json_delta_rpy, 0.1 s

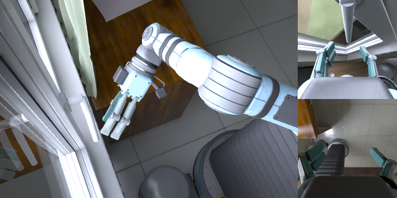R 553 -212 1126, 0 0 -100, 0 -100 0, 120. L 262 642 1215, -48 71 -51, 66 -9 -74, 70. Camera 53 684 1943, 30 -20 -93, -39 -92 7

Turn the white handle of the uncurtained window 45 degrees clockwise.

{"right": {"position": {"x": 0.0, "y": 0.2, "z": 0.0}}, "left": {"position": {"x": 2.0, "y": -18.5, "z": 4.4}}}
